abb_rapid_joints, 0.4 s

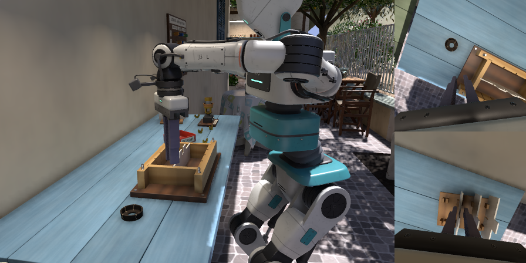R joints 107 77 -113 50 -83 87 -15, 394 -696 58, 0 0 -100, -21 -98 0, 21. L joints 111 48 -105 92 104 -90 54, 494 273 131, 0 0 -100, 20 -98 0, 21. Torso joints 285. Base. Camera 579 1008 403, -20 -94 -26, -98 21 -1
T_ROB_R: MoveAbsJ [106.8,76.9,-112.7,50.1,-82.9,87.3,-15.4], vmax, fine, tool0;
T_ROB_R: g_MoveTo 20.5;
T_ROB_L: MoveAbsJ [111.0,48.1,-105.2,92.1,103.8,-90.3,53.9], vmax, fine, tool0;
T_ROB_L: g_MoveTo 21.1;
Set_torso [284.9];
Set_base [0.0,0.0,0.0];

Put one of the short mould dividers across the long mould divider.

T_ROB_R: MoveAbsJ [106.7,76.7,-112.7,49.8,-82.8,87.4,-15.5], vmax, fine, tool0;
T_ROB_R: g_MoveTo 0.0;
Set_base [0.0,0.1,0.0];
